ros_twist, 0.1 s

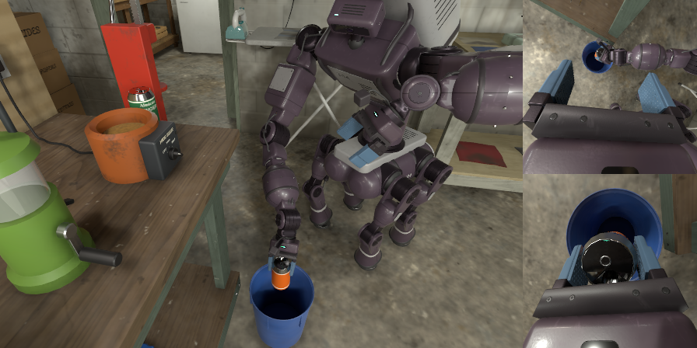R 689 168 393, 38 32 -87, 66 -75 0, 64. L 586 275 903, 53 -39 -75, -49 -87 11, 94. Camera 1086 657 1266, -44 -67 -60, -83 55 -1

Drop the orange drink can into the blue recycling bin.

right_twist: {linear: {x: -0.001, y: 0.004, z: -0.003}, angular: {x: 0.01, y: -0.03, z: 0.01}}
right_gripper: {position: 0.058}
left_twist: {linear: {x: 0.000, y: 0.000, z: 0.000}, angular: {x: 0.00, y: 0.00, z: 0.00}}
left_gripper: {position: 0.094}
